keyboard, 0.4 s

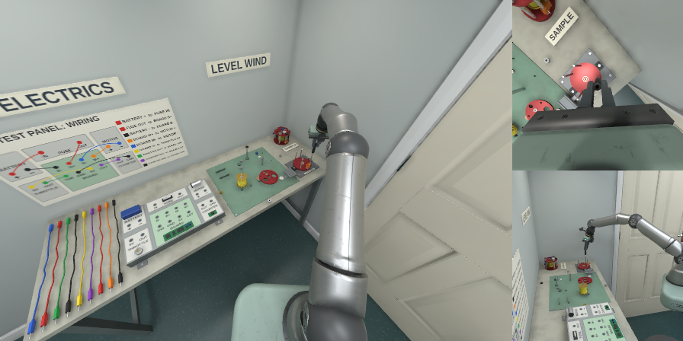R 322 560 751, 3 96 27, 100 0 -10, 13. Head 2 45. Camera 720, 0 71 70, 100 0 0

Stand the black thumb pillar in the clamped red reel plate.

> f10 x13
